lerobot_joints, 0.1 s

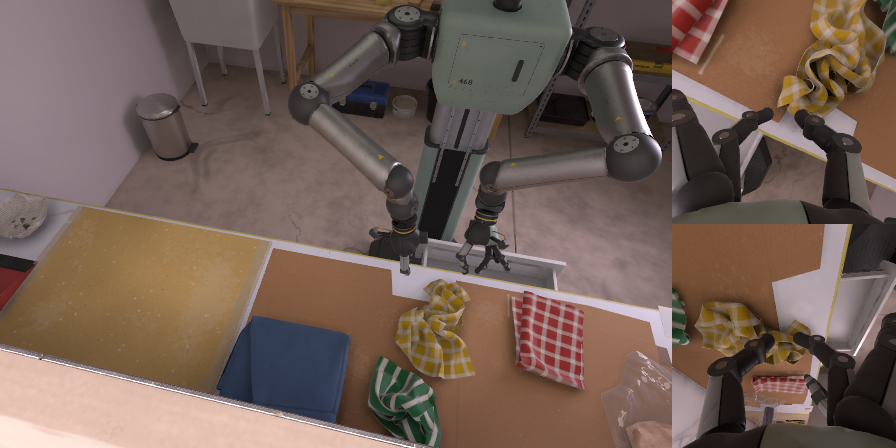R joints 83 38 -102 103 -62 -9 -27, 514 -117 985, 8 21 -97, -100 2 -8, 21, tips 0 -20 145, 23 102 129, 0 18 146, -23 102 129. L joints 90 10 -129 117 -63 -47 -45, 462 68 948, 52 0 -85, 41 -88 25, 24, tips 0 22 145, 23 -103 129, 0 -20 147, -23 -103 129. Torso joints 892. Base. Camera 1163 -182 1979, -59 -13 -79, -22 98 1
{"right_j1.pos": 82.6, "right_j2.pos": 37.6, "right_j3.pos": -101.6, "right_j4.pos": 103.1, "right_j5.pos": -62.5, "right_j6.pos": -8.7, "right_j7.pos": -26.5, "right_grip.pos": 17, "right_thumb_x.pos": 0.0, "right_thumb_y.pos": -20.3, "right_thumb_z.pos": 144.7, "right_index_x.pos": 23.0, "right_index_y.pos": 102.1, "right_index_z.pos": 129.5, "right_middle_x.pos": 0.0, "right_middle_y.pos": 18.4, "right_middle_z.pos": 146.1, "right_ring_x.pos": -23.0, "right_ring_y.pos": 102.4, "right_ring_z.pos": 129.4, "left_j1.pos": 90.1, "left_j2.pos": 9.8, "left_j3.pos": -129.1, "left_j4.pos": 116.8, "left_j5.pos": -63.1, "left_j6.pos": -47.2, "left_j7.pos": -45.0, "left_grip.pos": 19, "left_thumb_x.pos": 0.0, "left_thumb_y.pos": 21.8, "left_thumb_z.pos": 145.0, "left_index_x.pos": 23.0, "left_index_y.pos": -102.6, "left_index_z.pos": 129.2, "left_middle_x.pos": 0.0, "left_middle_y.pos": -19.8, "left_middle_z.pos": 146.5, "left_ring_x.pos": -23.0, "left_ring_y.pos": -102.6, "left_ring_z.pos": 129.0, "t1.pos": 892.3, "forward.pos": 0.0, "left.pos": 0.0, "turn_left.pos": 0.0}

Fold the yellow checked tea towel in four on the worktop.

{"right_j1.pos": 82.8, "right_j2.pos": 37.6, "right_j3.pos": -101.5, "right_j4.pos": 103.3, "right_j5.pos": -62.7, "right_j6.pos": -8.5, "right_j7.pos": -26.3, "right_grip.pos": 16, "right_thumb_x.pos": 0.0, "right_thumb_y.pos": -19.9, "right_thumb_z.pos": 144.6, "right_index_x.pos": 23.0, "right_index_y.pos": 101.7, "right_index_z.pos": 129.8, "right_middle_x.pos": 0.0, "right_middle_y.pos": 18.6, "right_middle_z.pos": 146.0, "right_ring_x.pos": -23.0, "right_ring_y.pos": 102.4, "right_ring_z.pos": 129.5, "left_j1.pos": 87.8, "left_j2.pos": 8.0, "left_j3.pos": -128.5, "left_j4.pos": 115.9, "left_j5.pos": -67.9, "left_j6.pos": -50.2, "left_j7.pos": -47.4, "left_grip.pos": 19, "left_thumb_x.pos": 0.0, "left_thumb_y.pos": 21.6, "left_thumb_z.pos": 145.0, "left_index_x.pos": 23.0, "left_index_y.pos": -102.6, "left_index_z.pos": 129.4, "left_middle_x.pos": 0.0, "left_middle_y.pos": -20.6, "left_middle_z.pos": 146.3, "left_ring_x.pos": -23.0, "left_ring_y.pos": -102.7, "left_ring_z.pos": 129.7, "t1.pos": 889.8, "forward.pos": 0.0, "left.pos": 0.2, "turn_left.pos": 0.0}
